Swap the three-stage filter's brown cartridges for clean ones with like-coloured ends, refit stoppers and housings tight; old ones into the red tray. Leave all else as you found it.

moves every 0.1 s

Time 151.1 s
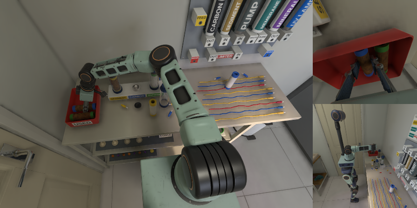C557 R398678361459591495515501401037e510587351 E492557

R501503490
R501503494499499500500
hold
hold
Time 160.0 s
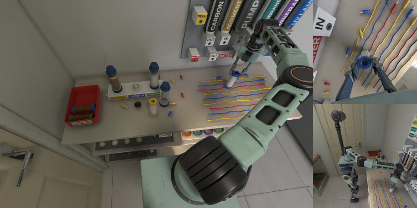C557 R620654405500600501577501436038e604581318 E492557

hold
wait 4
R501500499
hold
hold
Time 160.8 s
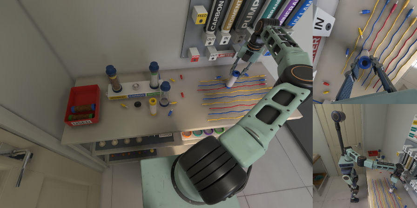C557 R620654405500600500577501436038e604580318 E492557

hold
R493479497500498500500
R484459494500496500500e505478490
R474454489500495500500e507475485
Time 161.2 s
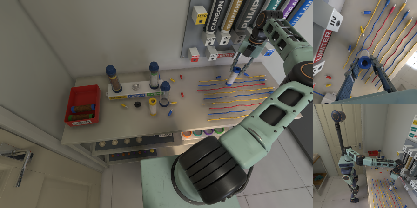C557 R616643403500600501580500439038e605575316 E492557

R465461486500494501500e507476484
R461466485499493501500e505479484
R458467484499493501500
R456469484499493501500
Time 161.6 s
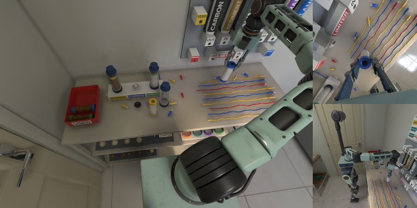C557 R599629396500600501585500448038e607566309 E492557

R456471484499493501500e499481491
R455473484500493501500e498483493
R453474484500493501500e496484497
R452476485499493501500e494486500
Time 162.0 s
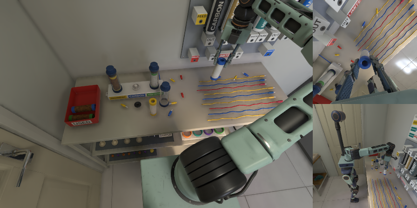C557 R579617389500600501590500457038e607557305 E492557

R451478486499493501500e492486504
R450480487499493501500e491486505
R450481487500493501500e490487507
R449483488500493501500e488488510
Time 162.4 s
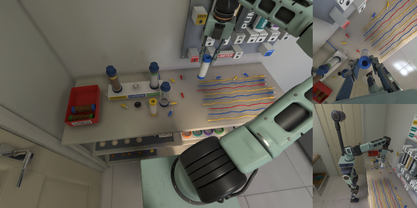C557 R560610384500600501594500465038e603551307 E492557

R448485488499493501500e485489513
R447487490499493500500e483489515
R447490491500493500500e481491518
R446493492500493501500e479492520
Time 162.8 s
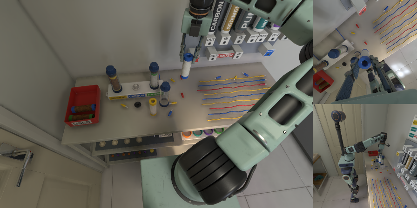C557 R534603378501600501597500477038e595546313 E492557

R446496494500493501500e477494522
R446499497500493501500e473496525
R446502499500493501500e470497526
R446507501500493500500e468500527
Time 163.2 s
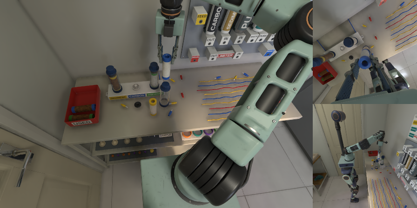C557 R510604377500600500599500488038e583544324 E492557

R447511504500493500500e465504528
R448516508500493501500e464508527
R451520511500493501500e464511526
R455525514501493501500e465515525
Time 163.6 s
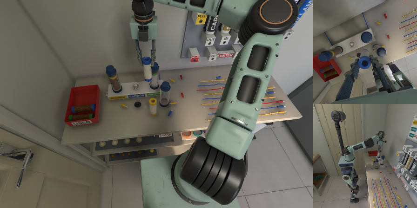C557 R491610380500600499600500497038e567546336 E492557

R458530518501493501500e465519524
R464534521501494500500e467522521
R469537523501494500500
R477540523501493501500
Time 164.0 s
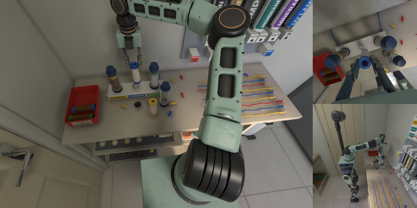C557 R472626390500600499600500508038e551556346 E492557

R484538521501494501500
R493523513501497501500
hold
hold
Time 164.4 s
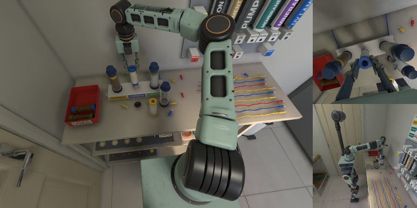C557 R469635394500600500599500512038e546562349 E492557

hold
R502508501e504507501
R502514501500500501500
R502514501
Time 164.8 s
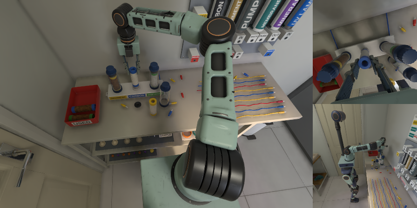C557 R470638394499600500599501512038e547564350 E492557

R501510500
R500511500
R500516500
R501520500
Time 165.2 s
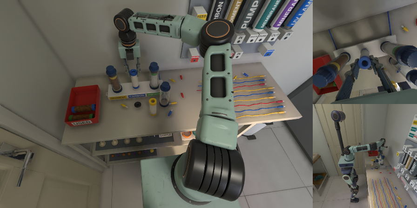C557 R470643395498600500599502512038e547566351 E492557

R501521500
R501516501
hold
hold
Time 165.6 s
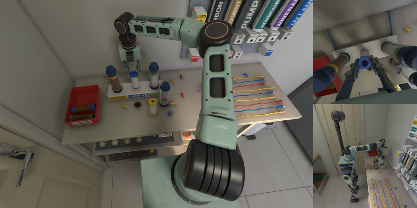C557 R470645395498600501599502512038e547567351 E492557

R501504501e501505501
R501499501
R501498501
R501498500
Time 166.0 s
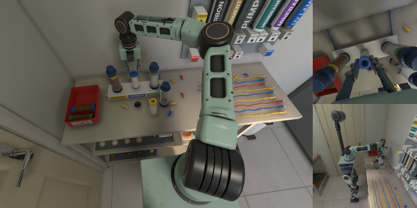C557 R470645394498600500599502512038e548567350 E492557

hold
hold
R501498500500500500514
hold
hold
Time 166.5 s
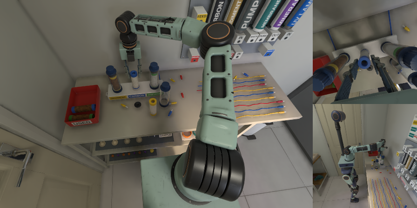C557 R470644395498600500599502512051e548567351 E492557

hold
hold
hold
R500489498
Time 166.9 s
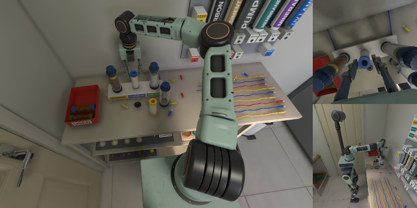C557 R470644395498600500599502512052e548567350 E492557

R500470495500501499500
R500471483500504499486e506483494
R500494467500508500500e514490494
R502520460500511500500e516499496
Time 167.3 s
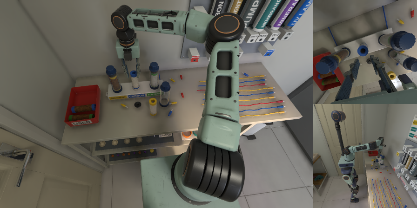C557 R470637385499600501600501504038e551561348 E492557

R503535463499511499500e512506499
R503542469499511499500e509511501
R504545473499511500500e507514502
R506546477499511500500e505517503
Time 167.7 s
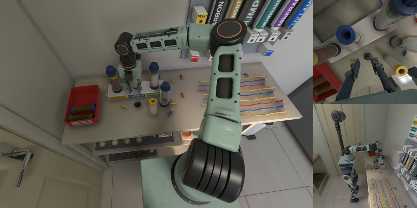C557 R472656371500600501599501487038e555565348 E492557

R506546481499511500500e504517503
R504534488500508500500e500515503
R502516494
R500503499
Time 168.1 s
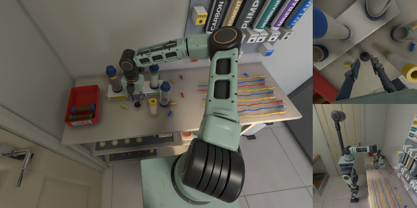C557 R474668367500600501598500478038e556571349 E492557

hold
hold
R500497500500508500500
R499495499500516500500
R499498499500519500500
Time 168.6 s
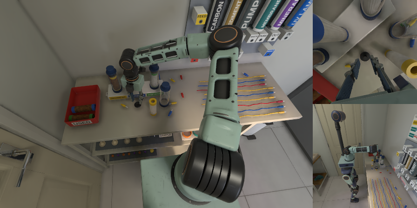C557 R473667367500600501594501467038e556569349 E492557

R499503500500519500500e497502501
R500505501500519500500
R501507501500518500500
R501510501500516500500
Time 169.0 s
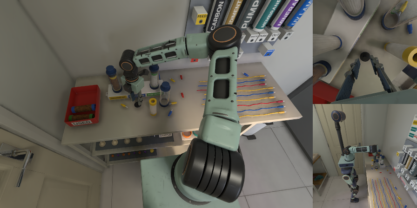C557 R473669367500600501581501441038e555569349 E492557

R501514501500512500491
R500514500500507500500
R500510500
R500505500
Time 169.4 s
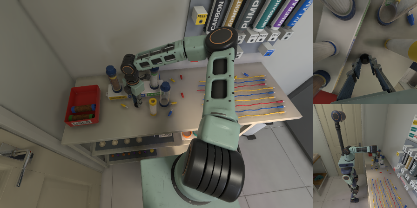C557 R473674367500600501573501432029e554571350 E492557

hold
hold
R500500500500500500471
hold
hold
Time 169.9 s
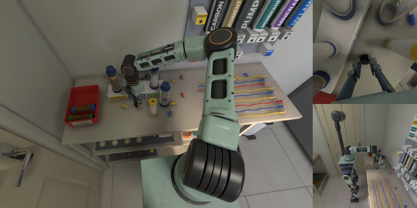C557 R473674367500600501573501432022e554572350 E492557

hold
hold
hold
hold
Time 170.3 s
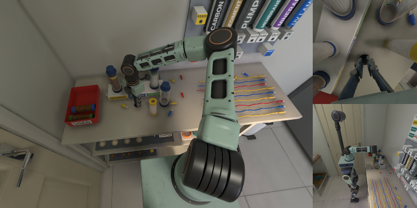C557 R473674367500600501573501432014e554572350 E492557

hold
R500482502500494500500e504494498
R500464505500488500500e505486496
R501458507500485500500e505483495
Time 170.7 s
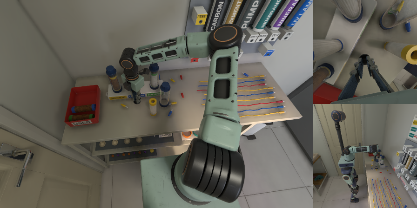C557 R473665369500600501581501441014e555569349 E492557

R500459509500484500500e504484495
R500460511499484500500
R500460512499483500500
R499461513500483500500
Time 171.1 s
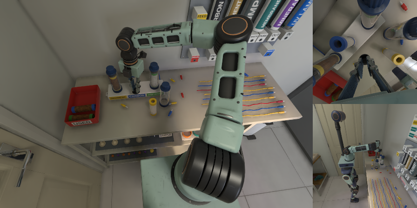C557 R474647373499600500593501463014e557561347 E492557

R499461514500483500500e497489497
R498462516500483500500e495492499
R498465519500483500500e492493500
R496471525501483499500e487496502
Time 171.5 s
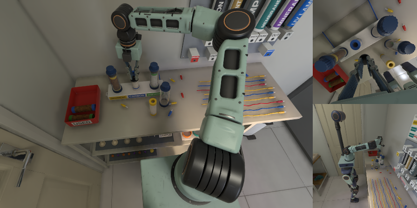C557 R473631381499600500599501488014e555557346 E492557

R494478531501483500500
R493495533500484500500
R493509530500486500500
R496511518501491500500
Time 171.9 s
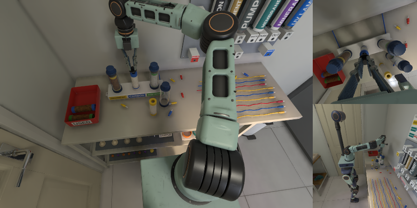C557 R470629393500600499600500509014e546560349 E492557

hold
R500500500
hold
hold
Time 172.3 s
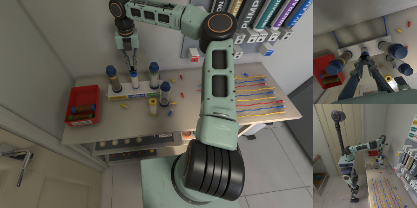C557 R470630394500600500599500512014e546560349 E492557

hold
R500504501
R500509501
R500511501
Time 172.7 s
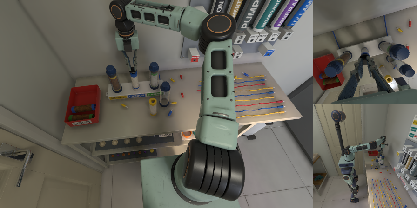C557 R470632395500600500599500512014e546561349 E492557

R500509500e501507502
R500510500
R500512500
R500514500
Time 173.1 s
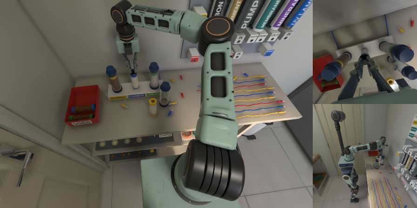C557 R469636395499600501599500512014e546564350 E492557

R500516500
R500512500
hold
hold
R500505500
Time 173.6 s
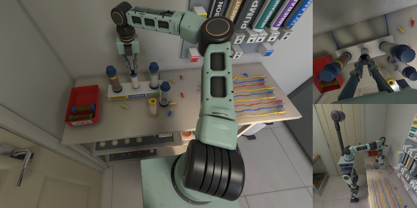C557 R469636395499600501599501511014e546564351 E492557

R500499500
R500498500
hold
hold
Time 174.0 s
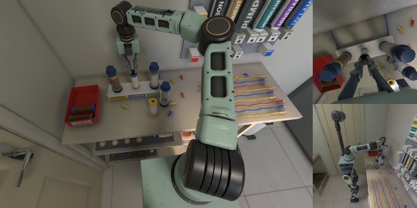C557 R470636395500600500599500512014e546563350 E492557

R500498500500500500515
hold
hold
hold
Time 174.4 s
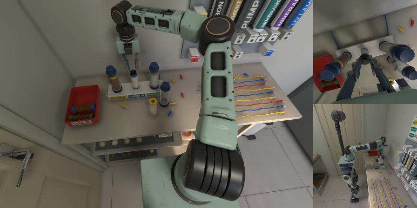C557 R470636395500600500599500512029e546563350 E492557

R504493493500499500536
R509481481500498500500e517488493
R519476471500497500500e529486489
R530483467500495500500e537487486
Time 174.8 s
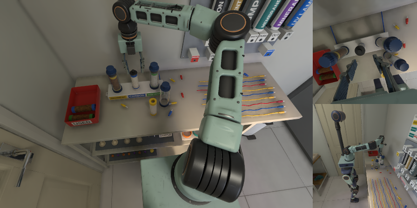C557 R476628386500600501599500515065e553559347 E492557

R540492470500495500500e545490482
R547497476499495500500e547494479
R551501483499494500500e546500478
R553505488499494500500e545504476
